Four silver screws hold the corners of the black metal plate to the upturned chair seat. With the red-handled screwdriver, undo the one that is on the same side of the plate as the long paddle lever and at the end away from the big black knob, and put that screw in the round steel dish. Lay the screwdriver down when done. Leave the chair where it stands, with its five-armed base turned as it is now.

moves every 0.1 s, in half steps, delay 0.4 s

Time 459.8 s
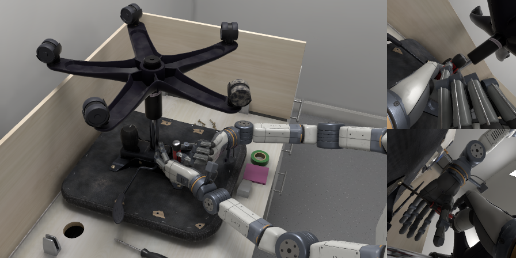C539 R499709480402484493507496400007t515531624i515561625m507545563r489543556l478542551e610710505 L496720496496500600600501504090t515507624i524402627m504402625r485401625l470408608e568710402

Lt500501500i499503501m499501501r500503500
Li501503501m499503500r499503500
Lm500503500r499503500l500503501
Li501503501r499503500l500503501
Li501503501m501503500
Lm500503500r499503500l500503501
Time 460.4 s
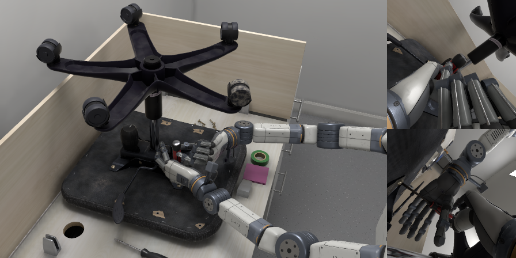C539 R499709480402484493507496400007t515531624i515561625m507545563r489543556l478542551e610710505 L496720496496500600600501504088t515508624i523404627m504406625r485406625l470412609e568710402

Li501503501m500503500r499503500
Li501503501m500503500r500503500l500503501
Lm500503500r500503500
Li501503501m500503500r500503500l500503501
Li500503500m500503500r500503500
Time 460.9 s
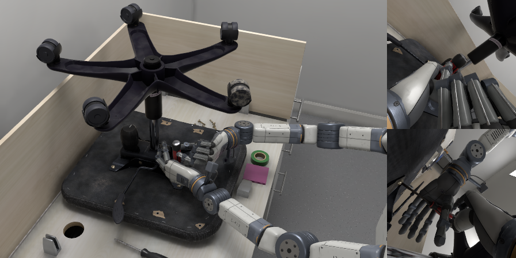C539 R499709480402484493507496400007t515531624i515561625m507545563r489543556l478542551e610710505 L496720496496500600600501504083t515509624i525411629m504411625r483410625l469416611e568710402

Lt500497500i498514500m500513497r502513499l500512501
Li498513500r502513499l500512501
Li498513499m501512497r502513498l501512501
Li499511499m501512496r502513497l503511499
Lm501512496r502512497l504511499
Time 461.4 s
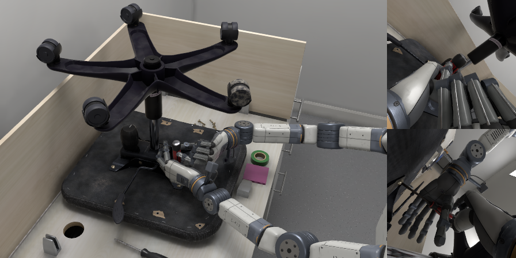C539 R499709480402484493507496400007t515531624i515561625m507545563r489543556l478542551e610710505 L496720496496500600600501504077t515509624i526418629m504416625r483415625l470421612e568710402

Li500504499m500511495r502512496l504511498
Li499503499m500511494r501512495l504510497
Li498494501m499506501r501506501l497496500
Li499502499m500510493r501511494l499498500
Li500505498m500510493r502511494l504509496
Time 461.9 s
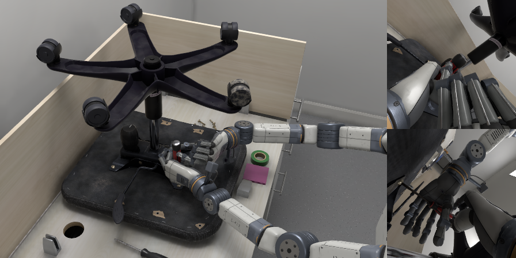C539 R499709480402484493507496400007t515531624i515561625m507545563r489543556l478542551e610710505 L496720496496500600600501504054t515506624i523439628m505435620r486435621l473441612e568710402

Li500507498m501510493r502511494l505510497
Li500508497m501509492r502510493l504510496
Li499507497m500508492r501509493l503506497
Lm500508492r501509492l502504497
Li499505497m500507491r501509492l502503498
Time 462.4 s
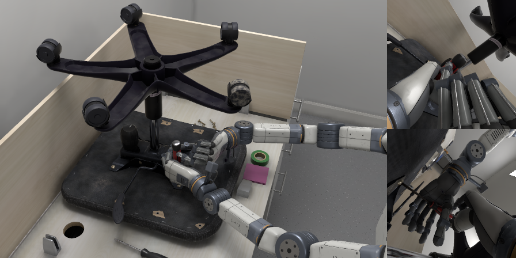C539 R499709480402484493507496400007t515531624i515561625m507545563r489543556l478542551e610710505 L496720496496500600600501504044t515506624i522443627m504450611r488452615l475447610e568710402

Li500504497m500506491r501508491l502502498
Li500504497m500506491r501508491l502502498
Li500504497m501505491r501507491
Li499504497m501505491r501505492l502501498
Li499504497m500503493l502501498
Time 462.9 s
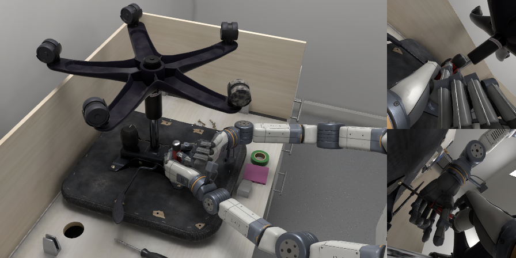C539 R499709480402484493507496400007t515531624i515561625m507545563r489543556l478542551e610710505 L496720496496500600600501504032t515506624i521453622m505464598r491468603l479460605e568710402

Li500500498m500499496r500497500l500495501
Li500502498m500499496r500500496l502501498
Li500503497m500499496r500501495l503503497
Li499504496m500500495r500502494l504505495
Lm500499496r500501495l503503496
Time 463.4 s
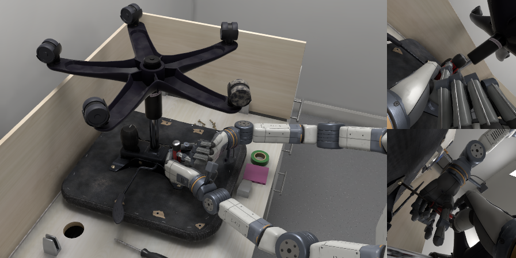C539 R499709480402484493507496400007t515531624i515561625m507545563r489543556l478542551e610710505 L496720496496500600600501504026t515506624i520459618m506471586r492476592l480463602e568710402

Li500502497m500499497r500500496
Li500502497m500498497r500499496l502502497
Li500502497m500498497r500499497l503502497
Li500502497m500498497r500499497l503502497
Li500502497m500498497r500499497l503501497
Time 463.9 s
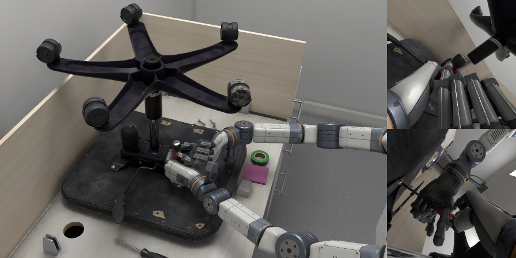C539 R499709480402484493507496400007t515531624i515561625m507545563r489543556l478542551e610710505 L496720496496500600600501504025t515506624i519463613m506470579r492476585l481466598e568710402

Li500502497m500498497r500499497l502501497
Li500502497m500498497r500499497l502501497
Li500501497m500498497r499499497l502501497
Li500499498m500499496r499498498l500496501
Li500501497m500498496r500499495l503502495
Li499502496m500498496r500499495l504504494
Li499502495m500498496r500499495l504505493
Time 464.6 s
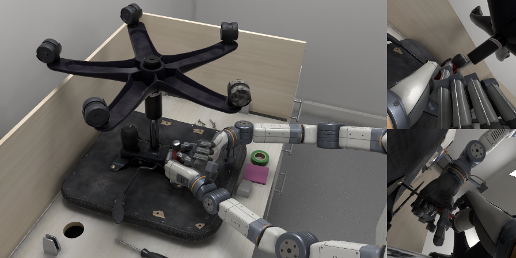C539 R499709480402484493507496400007t515531624i515561625m507545563r489543556l478542551e610710505 L496720496496500600600501504025t515506624i519468606m506465572r492474576l481469593e568710402

Li499502496m500498496r500498496l503503494
Li500501496m500498496r499498497
Li500501496r499498497l502501496
Lm499498497r499498497l502500496
Li500500496r500498498
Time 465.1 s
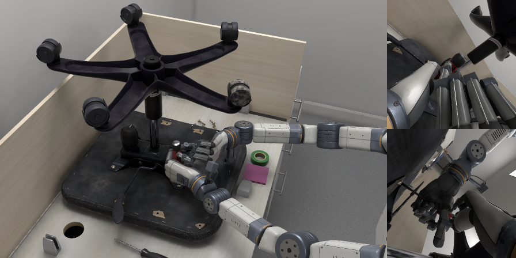C539 R498710480402484493507496400007t515532624i515561625m507545563r489543556l478542551e610710505 L496720496496499600600501504025t515506624i519469600m506463567r492472569l483472587e568710402

Li500500496m499497498r500497498l502500496
Lr500497498l502500496
Li500500496m501497499r499497498l502500496
Li500500496m502497499r499497498l502500496
Li501499497r499497498l501497500
Li500500496r499497498l502500496
Li500500496m500498496l502500496
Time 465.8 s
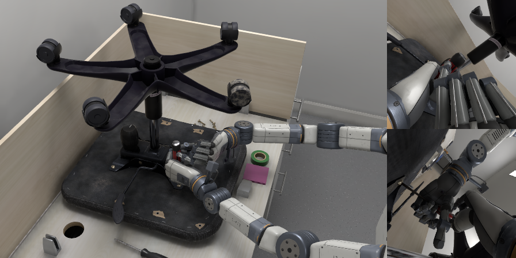C539 R498710480402484493507496400007t515532624i515561625m507545563r489543556l478542551e610710505 L496720497496499600600500504024t515506624i519471592m505462566r491466562l483473579e568710403

Li500500496l502501495
Li500499496m498499494l501500496
Ll501500496
Li500499497m497499495
Li500499497l501499497
Li500499497m499498497l501499497
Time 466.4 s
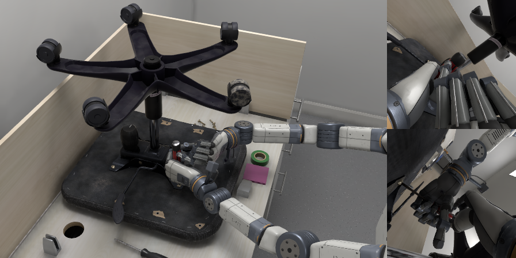C539 R498710480402484493507496400007t515532624i515562625m507545563r489543556l478542551e610710505 L496720497496499600600500504025t515506624i519470583m506461565r490462558l483473573e568710403

Li500499496m501497498l501499497
Lm503496499l501499497
Li500499497m503496500l501499497
Li500499497l501499497
Li501498497l501498498
Li501498497m500498496l501498497
Li500498497m499499494l501499497
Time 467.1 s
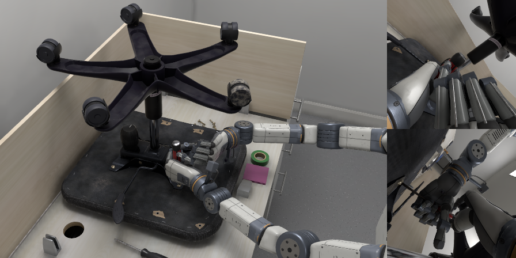C539 R498710480402484493507496400007t515532624i515562625m507545563r489543556l478542551e610710505 L496720497496499600600500504026t515506624i519468577m505461565r490462558l482472568e568710403

Li500498497m497500493l501499497
Li500498497l500499497
Li500498497m497499493
Li500498497l500498497
Lm500499494l501498497
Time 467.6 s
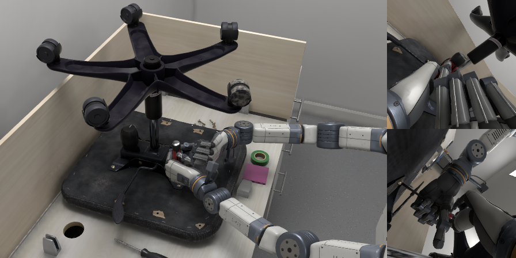C539 R498710480402484493507496400006t515532624i515562625m507545563r489543556l478542551e610710505 L496720497496499600600500504028t515506624i520465572m506460566r490462558l481470564e568710403

Li501498497m502498495l501498497
Lm503498496l500498497
Li501498498m503497498
Li500498498l500498498
Li500497498m501497498l500498498
Rt503512496i502487496 Lm499497498l500498498
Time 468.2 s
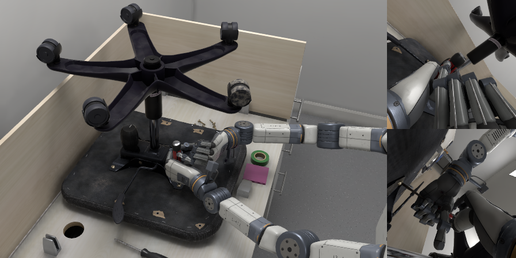C539 R499710480402484493507496400006t515532624i515562625m507545563r489543556l478542551e610710505 L496719497496499600600500504029t515506624i520462567m505461564r490462559l480467560e568710403

Rt501504499i501496499 Li500498497m498498497l500498498
Rt500499500i500501500 Lm497498496l500498498
Rt500497500i500503500 Li500499496m497499495
Rt500494500i500504500
R500500500t500486500i500512499m500499505r500498503l500498504
Ri500514499m500499506r500498506l500499503
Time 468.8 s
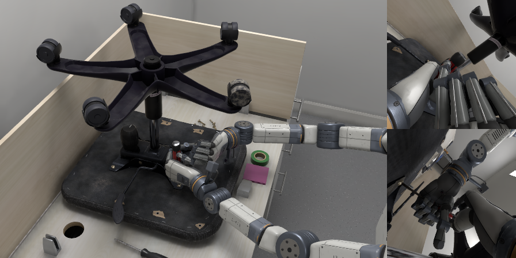C539 R498710480402484493507496400007t515532624i515564625m507545563r489543556l478542551e610710505 L496720497496499600600500504031t515506624i520459566m506459565r490462559l479463555e568710403

Ri500508500m500500506r500499504l501498506
Ri500501501m500500506r500500502l501500503
Rm500500505r500500502l500500503
Rm500499504l500500502
Rr500500502 L500502500
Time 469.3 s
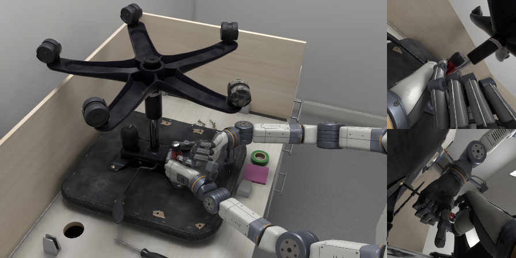C539 R499710480401484494507496400026t515519624i515578625m507544568r490541560l478541554e610710505 L496720497496499600600500504031t515506624i520460565m504460564r490462559l479462554e568710402

R504500499r500500502 L500502500500500502500
R520502503r500500502l501500501 L500502500
R537502509498502500500r500500502
R540498512493512494500
R532492512488524491500l500499501
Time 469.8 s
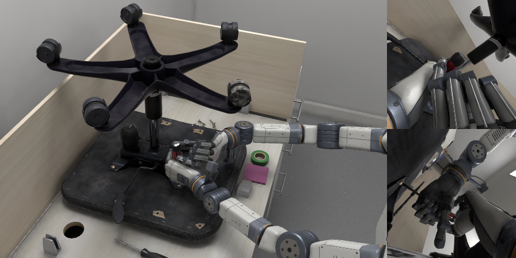C539 R499710480402484493507496400027t515517624i515576626m507543574r490541563l478540558e610711505 L496719497496498600600500504031t515506624i520460565m503460564r490462559l479462554e568710403

R522490512484530488500r500499501
R514488512484532488500
R510486511484532488500
R508484510484532488500
R509486513483534486500
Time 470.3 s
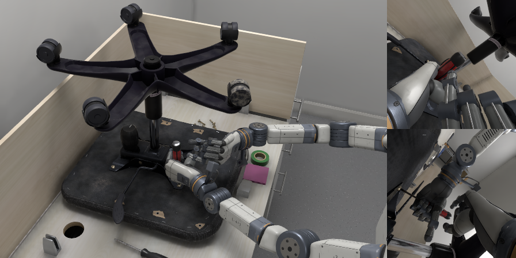C539 R507709483401489506495489401027t515517624i515576626m507543574r490541565l478539559e621713510 L496720497496499600600501504031t515506624i520460565m503460564r490462559l479462554e568710403

R508486510483532486500
R506486510481528485500
R504488509475524486500
R501490504471518485500 L502502500500500502500
R500490502467512484500 L504502501499500506500
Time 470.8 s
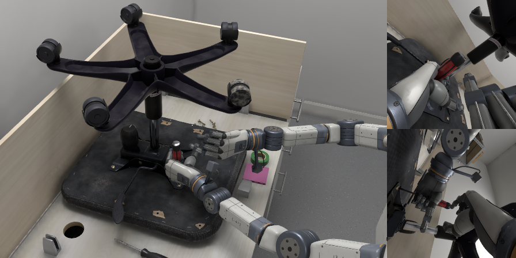C539 R510706487408506539461476411027t515517624i515576626m507543574r490540566l478539560e627712513 L496720497496499600600501504031t515506624i520460565m503460564r490462559l479462554e568710403

R500490502465510483500 L506502501498502508500
R499490504467508484500 L506502499496502507500
R500492502467508484500 L504502499496500507500
R499492504465510483500 L504502499498500508500
R500490502465510483500 L504502501
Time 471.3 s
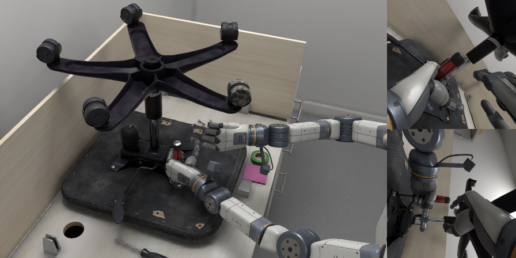C539 R512704489418531548443461428027t515517624i515576626m507543574r490540566l478539560e624709514 L497720497496499600600504504031t515506624i520460565m503460564r490462559l479462554e569710403

R499490504467508484500
R497492503467508484500
R495492503465506483500
R490490498465500483500
R487488495467494484500
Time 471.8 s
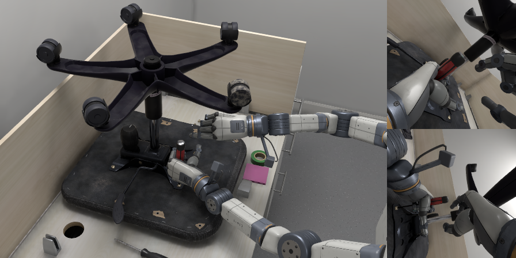C539 R512702489427555541432451445027t515517624i515576626m507543574r490540566l478539560e621706514 L498720497496501600600508504031t515506624i520460565m503460564r490462559l479462554e569712403

R485490494467490482500
R485490494467490482500
R485490494467490484500
R483490492467490484500
R480492491467488482500
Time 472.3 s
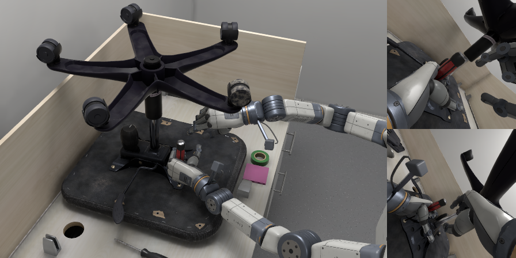C539 R510701488438575520424447462027t515517624i515576626m507543574r490540566l478539560e616701514 L498720497496501600600508504031t515506624i520460565m503460564r490462559l479462554e569712403

R478494490472486481500
R474498488483484486500
R471502485494482490500
R475504486501484494500
R482504489503488497500
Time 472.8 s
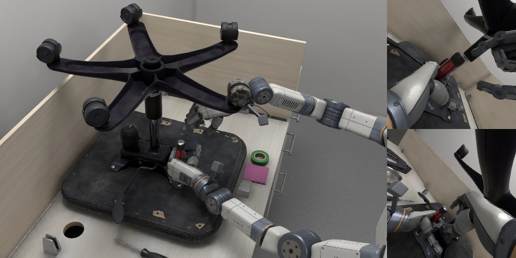C539 R505699485452587487418451470027t515517624i515576626m507543574r490540566l478539560e608695511 L498720497496501600600508504031t515506624i520460565m503460564r490462559l479462554e569712403

R485504492503490497500
R485502492501492496500
R491502494500494498500
hold
R500500502
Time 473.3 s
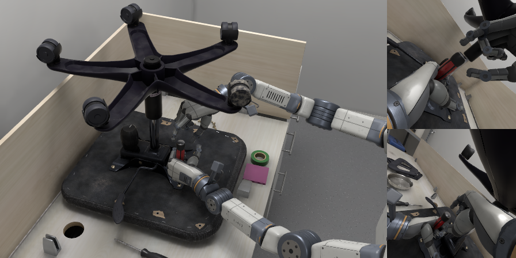C539 R500699481460589480420455459027t515517624i515576626m507543574r490540566l478539560e599691505 L498720497496501600600508504031t515506624i520460565m503460564r490462559l479462554e569712403

hold
R500502502500500498500t501504501i500494500
R500508500504500493500
R498514500507498487500t500504501i500494500
R499518498510496484500t500501500i500498500
R500516498510494486500t500506499i500494499r500500499l501500499
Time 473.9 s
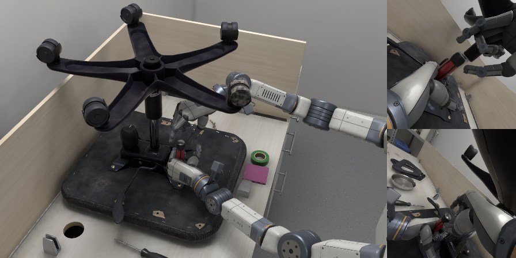C539 R499699481461590479421456457027t515517624i515576626m507543574r490540566l478539560e597690504 L498720497496501600600508504031t515506624i520460565m503460564r490462559l479462554e569712403

R500510500506496491500t500503500i500499500r501500500l501500500
Rt500502500
Rr500500501
hold
Rt500505500i500494500
